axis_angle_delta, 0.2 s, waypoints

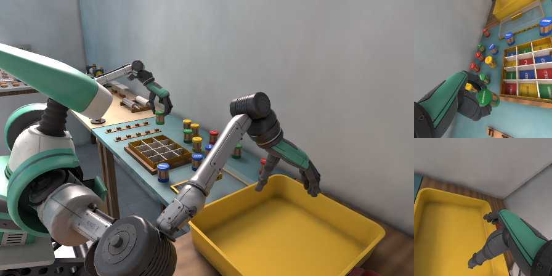R 550 -471 189, 0 0 -100, 87 -50 0, 96, tips 15 -12 123, 21 106 124, 4 106 125, -13 107 122, -28 104 102. L 599 303 137, 1 2 -100, -64 77 1, 36, tips 15 -22 124, 24 -73 125, 6 -73 125, -10 -41 57, -22 -41 52. Base. Camera 81 -819 541, 53 75 -39, 83 -56 4

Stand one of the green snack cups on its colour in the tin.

right position: 0.0 -0.1 0.0; rotation: 0.38 0.92 -0.12 0.4
left position: -8.7 -4.4 -0.1; rotation: -0.05 0.05 1.00 6.9; gripper: 2.2; thumb: 0.1 -0.9 -0.2; index: -0.1 0.5 -0.1; middle: 0.0 0.4 -0.1; ring: 0.0 -0.1 -0.1; little: 0.0 0.0 -0.1
base: 0.1 -0.1 0.1
